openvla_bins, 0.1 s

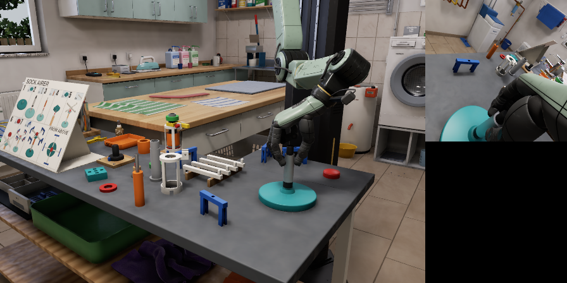R 197 44 869, 0 96 28, -98 -6 21, 17, tips 18 37 148, 31 74 149, 8 73 149, -14 51 67. Base. Camera 402, 0 -96 -28

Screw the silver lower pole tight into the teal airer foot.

128 128 128 128 128 128 42 128 128 128 128 128 128 128 129 128 128 128 128 128 128 128
